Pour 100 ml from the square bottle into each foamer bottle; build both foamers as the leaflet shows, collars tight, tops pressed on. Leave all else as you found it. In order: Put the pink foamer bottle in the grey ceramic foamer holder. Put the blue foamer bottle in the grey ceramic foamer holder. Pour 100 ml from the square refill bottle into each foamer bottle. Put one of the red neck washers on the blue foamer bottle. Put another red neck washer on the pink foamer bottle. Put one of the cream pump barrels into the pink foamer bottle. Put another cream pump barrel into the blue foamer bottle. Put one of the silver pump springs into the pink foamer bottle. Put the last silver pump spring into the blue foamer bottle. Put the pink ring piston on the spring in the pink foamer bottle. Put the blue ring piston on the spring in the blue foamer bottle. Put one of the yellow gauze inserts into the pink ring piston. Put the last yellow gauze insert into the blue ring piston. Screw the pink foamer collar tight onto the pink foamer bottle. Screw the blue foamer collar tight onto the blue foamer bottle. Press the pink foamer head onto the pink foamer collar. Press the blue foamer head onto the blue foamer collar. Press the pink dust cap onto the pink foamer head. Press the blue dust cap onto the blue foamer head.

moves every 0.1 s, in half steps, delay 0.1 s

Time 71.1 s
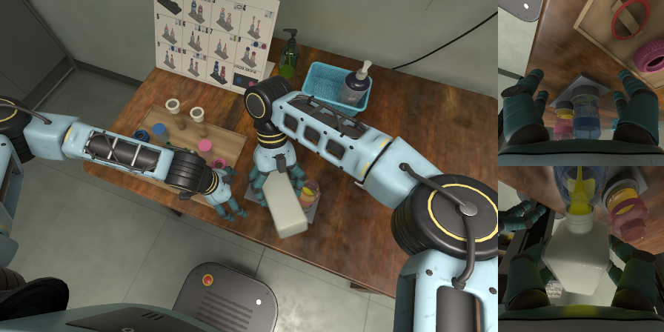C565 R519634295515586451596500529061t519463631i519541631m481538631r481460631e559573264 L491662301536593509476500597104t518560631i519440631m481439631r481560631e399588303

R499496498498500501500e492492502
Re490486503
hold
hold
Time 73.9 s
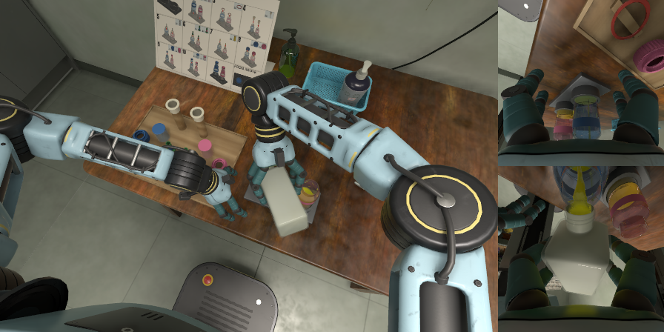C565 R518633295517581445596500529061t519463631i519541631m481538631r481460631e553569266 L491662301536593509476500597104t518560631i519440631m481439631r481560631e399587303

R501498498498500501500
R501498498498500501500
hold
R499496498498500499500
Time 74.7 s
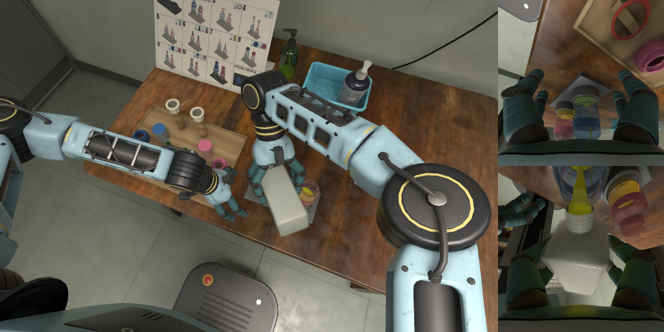C565 R518632295518580443596500529061t519463631i519541631m481538631r481460631e552570266 L491662301536593509476500597104t518560631i519440631m481439631r481560631e399587303

hold
hold
hold
hold
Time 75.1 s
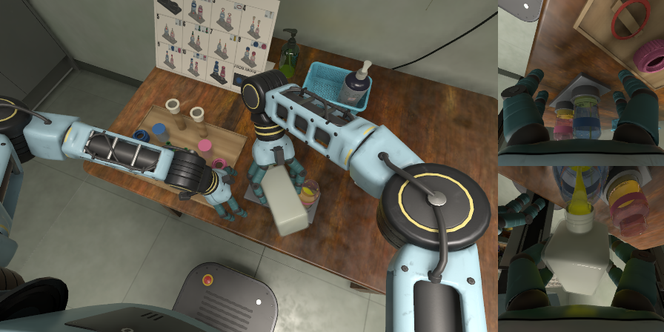C565 R518632295518580443596500529061t519463631i519541631m481538631r481460631e552570266 L491662301536593509476500597104t518560631i519440631m481439631r481560631e399587303

R501500498
R503500497502500501500
hold
hold
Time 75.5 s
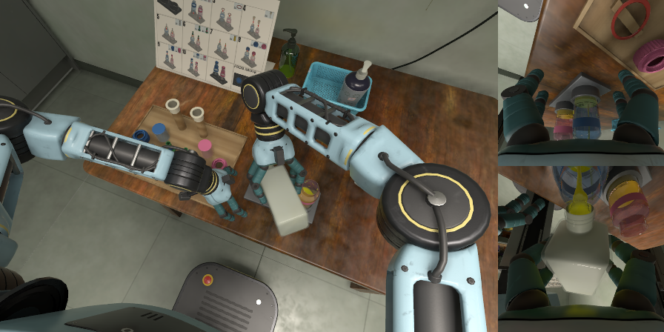C565 R518633296517580443596500529061t519463631i519541631m481538631r481460631e553569266 L491662301536593509476500597104t518560631i519440631m481439631r481560631e399587303

hold
hold
hold
hold
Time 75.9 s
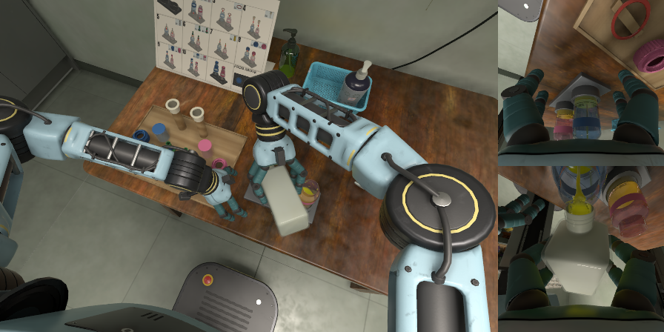C565 R519632296517581444596500529061t519463631i519541631m481538631r481460631e553569266 L491662301536593509476500597104t518560631i519440631m481439631r481560631e399587303

hold
hold
R499498496498500501500
hold
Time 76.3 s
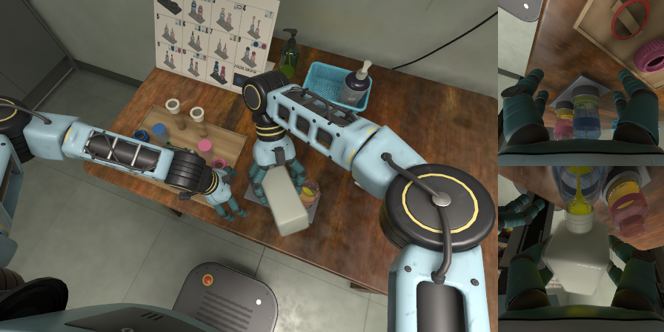C565 R519632295517581444596500529061t519463631i519541631m481538631r481460631e553569266 L491662301536593509476500597104t518560631i519440631m481439631r481560631e399587303

hold
R501498498499500498500
hold
hold
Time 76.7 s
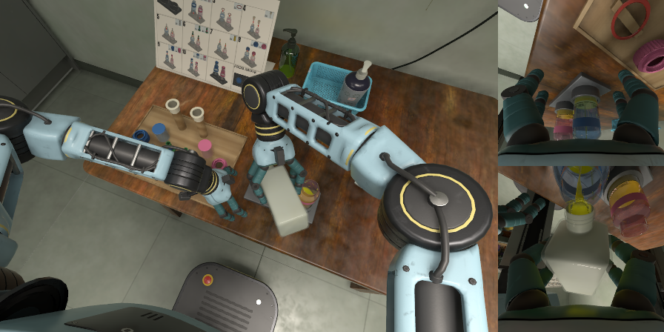C565 R518632295517580443596500529061t519463631i519541631m481538631r481460631e552570266 L491662301536593509476500597104t518560631i519440631m481439631r481560631e399587303

hold
R501498498498500501500
hold
R499498498
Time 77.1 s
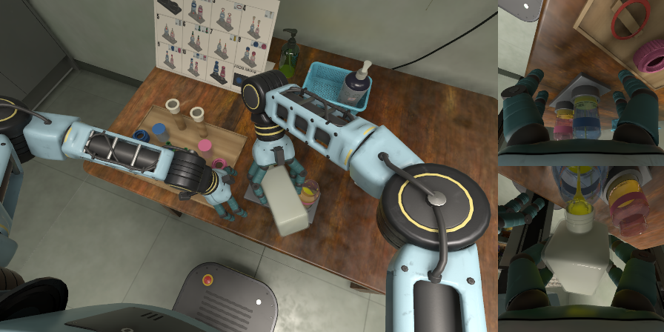C565 R518632295518580442596500529061t519463631i519541631m481538631r481460631e552570266 L491662301536593509476500597104t518560631i519440631m481439631r481560631e399587303

hold
hold
R501498498499500498500
hold
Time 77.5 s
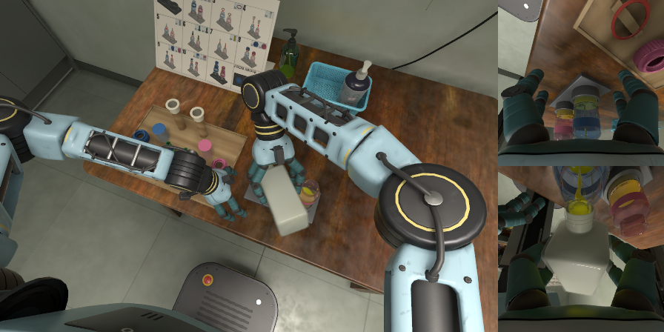C565 R518632296517579442596500529061t519463631i519541631m481538631r481460631e551570266 L491662301536593509476500597104t518560631i519440631m481439631r481560631e399587303

hold
R501498498498500501500
Re492498502
R499498498498500501500
